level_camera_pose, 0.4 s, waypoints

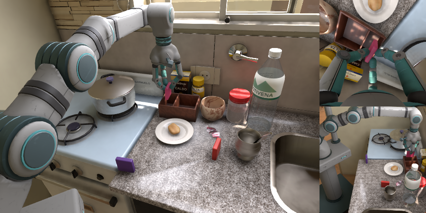R -11 466 812, -1 100 0, -94 0 33, 18, tips 0 -21 179, 14 9 178, -16 10 178. Camera 608, -5 58 81, 100 9 0
R497616453499600500406500533018t500500500i500500500m500500500

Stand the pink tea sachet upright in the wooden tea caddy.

R497628453500600500406500533003t500503499i499497499m502498499
